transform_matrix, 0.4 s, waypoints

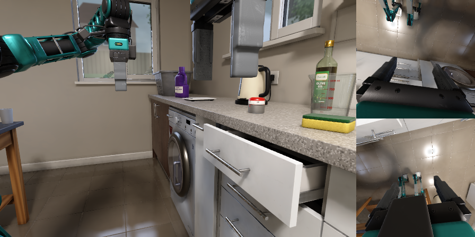R 483 -159 278, 0 0 -100, 0 -100 0, 94. L 361 194 257, 0 0 -100, 0 100 0, 94. Camera 356 -390 257, 29 94 -17, 96 -29 -1
right matrix: 1.000 0.000 0.000 0.483 0.000 -1.000 0.000 -0.159 0.000 0.000 -1.000 0.278; gripper: 0.094
left matrix: -1.000 -0.001 0.000 0.361 -0.001 1.000 -0.001 0.194 0.000 -0.001 -1.000 0.257; gripper: 0.094

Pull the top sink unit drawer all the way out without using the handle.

left matrix: -0.999 0.051 0.013 0.371 0.052 0.999 0.013 0.195 -0.012 0.014 -1.000 0.254
